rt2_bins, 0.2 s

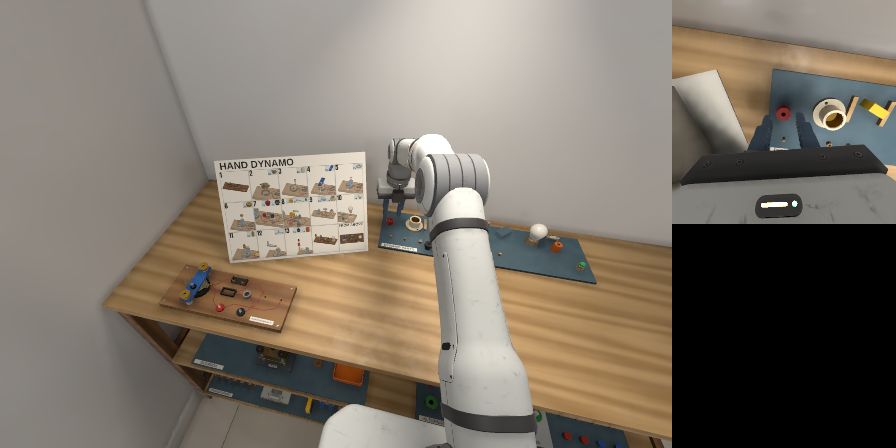R 749 158 63, 0 0 -100, 23 -97 0, 33. Base. Camera 3 169 730, 69 16 -71, 23 -97 0

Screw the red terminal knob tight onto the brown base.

0 128 128 124 128 128 128 164 128 128 128
